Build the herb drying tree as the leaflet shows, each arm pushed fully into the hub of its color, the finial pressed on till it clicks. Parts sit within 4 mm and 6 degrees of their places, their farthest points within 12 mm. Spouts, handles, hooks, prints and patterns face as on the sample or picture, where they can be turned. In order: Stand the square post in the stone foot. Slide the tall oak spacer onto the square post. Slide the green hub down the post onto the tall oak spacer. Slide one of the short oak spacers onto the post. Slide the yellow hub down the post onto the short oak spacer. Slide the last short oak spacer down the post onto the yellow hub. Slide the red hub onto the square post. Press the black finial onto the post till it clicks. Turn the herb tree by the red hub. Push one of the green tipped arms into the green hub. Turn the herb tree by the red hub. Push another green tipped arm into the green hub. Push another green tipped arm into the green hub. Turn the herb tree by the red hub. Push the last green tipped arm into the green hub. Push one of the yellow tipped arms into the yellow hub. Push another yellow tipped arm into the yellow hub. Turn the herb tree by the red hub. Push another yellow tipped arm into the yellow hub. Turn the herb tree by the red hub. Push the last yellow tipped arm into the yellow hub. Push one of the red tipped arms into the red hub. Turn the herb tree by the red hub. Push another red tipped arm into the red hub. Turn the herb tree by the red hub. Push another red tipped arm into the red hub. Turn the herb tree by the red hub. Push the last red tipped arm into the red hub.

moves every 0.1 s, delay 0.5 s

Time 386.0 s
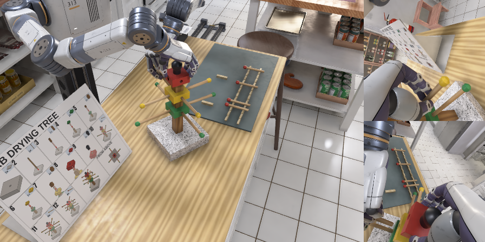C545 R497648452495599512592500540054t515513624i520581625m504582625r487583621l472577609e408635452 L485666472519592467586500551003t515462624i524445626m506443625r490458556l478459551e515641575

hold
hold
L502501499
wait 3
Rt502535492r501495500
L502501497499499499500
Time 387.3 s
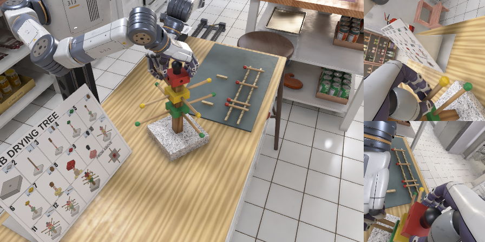C545 R497648452495599512592500540054t515513624i520581625m504582625r488583621l472577609e408635452 L485666472520592466586500551003t515462624i524445626m506443625r490458556l478459551e515641575

L504501494
L504500494
L504500494
L505500494
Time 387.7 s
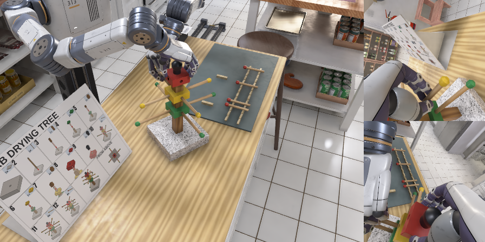C545 R497648452495599512592500540054t515513624i520581625m504582625r488583621l472577609e408635452 L486667470521591465585500553003t515462624i524445626m506443625r490458556l478459551e514641574

L505500493
L505500493
L505501493
L505501493
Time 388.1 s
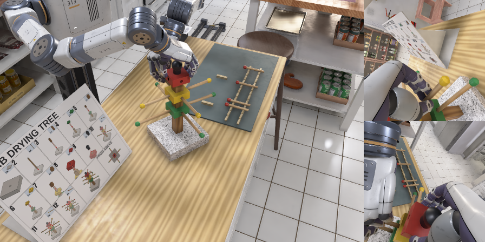C545 R497648452495599512592500540054t515513624i520581625m504582625r488583621l472577609e408635452 L487667468522591466585500553003t515462624i524445626m506443625r490458556l478459551e514641572

L506501492
L506501492
L506501493
L506501493
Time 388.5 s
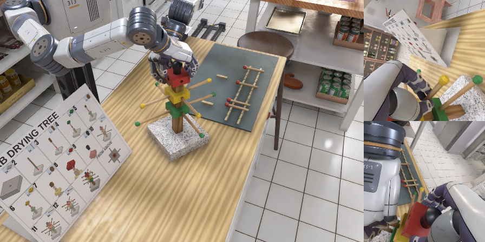C545 R497648452495599512592500540054t515513624i520581625m504582625r488583621l472577609e408635452 L488667467522591466585500553003t516462624i524445626m506443625r490458556l478459551e513641571

L507501492t501477490i497514494r500499499l500499500
L507501491
R501502498500500500500 L501501499500500500500
Rt508535492i501481497r500494500 L501501501t498477490m499511495
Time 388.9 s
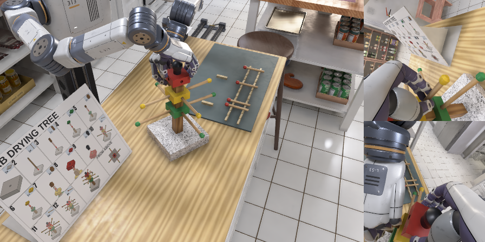C545 R497648452495599512592500539054t514513624i520581625m504582625r487584621l472577609e408635452 L489667465521591466585500553003t516462624i524445626m506444625r490458556l478459551e513641569

L502502500
R501502500
hold
hold
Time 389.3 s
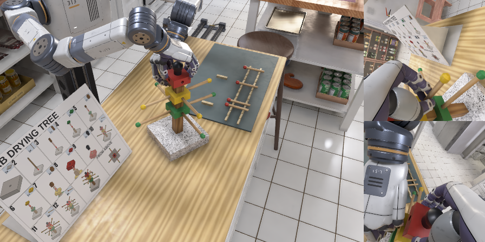C545 R497648451495599512592500539054t512513624i520581625m504583625r487585622l472577609e408634452 L489666464521591466585500552002t518461624i525444626m506444625r490457556l478458551e512641568

L503501499t498478490
hold
L503501500500501500500
L504501499500503500500t498483493i497511496m500508496
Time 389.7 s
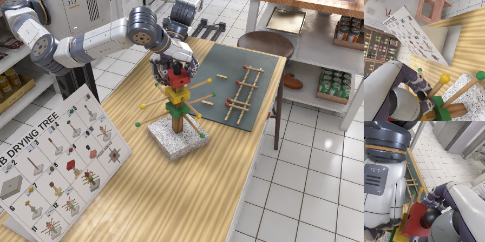C545 R497648451495599512592500540054t515513624i521581625m504582625r487584622l472577609e408634452 L489667465521591466585500552002t517461624i525444626m506444625r490457556l478458551e512641569

L504500499t499494498i499504499m500503499
L503500499500502501500t500501500i500499500m500499500
L503501499t500503500i500497500m499497500
L502501499t500505500i500495500m500495500
L501498501t499507500i500491499m500493500r500500503l501502502
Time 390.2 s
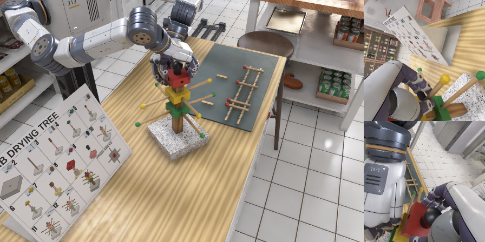C545 R497648451495599512592500540054t515513624i521581625m504582625r487584622l472577609e408634452 L489667465521591466585500552002t517462624i524445626m506444625r490457556l478458551e513641569

L499494503t498506500i499494499m500494500r500501504l500501502
L497488506t498503500i499497499m500498500r500502507l501502506
L496485509r500501504l500501503
L500486512501499500500i500501500r500499504l501502503
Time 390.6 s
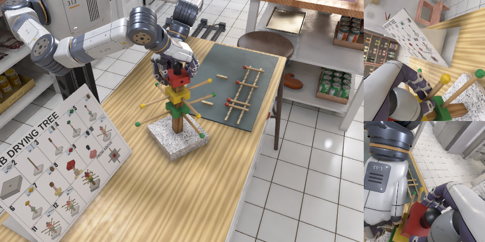C545 R498648451495599512592500540054t516512624i521581625m504582626r487583622l472577609e408634452 L490667465519592465587501549008t517464624i525442626m506441625r490457556l478458551e512642569

L506492516501497500500t500498500i500503500m500503500r500501504l500501504
L517502520501494500500t500494499i500502500m500502500r500501503l501500503
Rt502536491 L526513523500491501500t500498500i500502500m500502500r500501502e510505531
L534523524501489501500t500493498i499503499m500503499r500500499
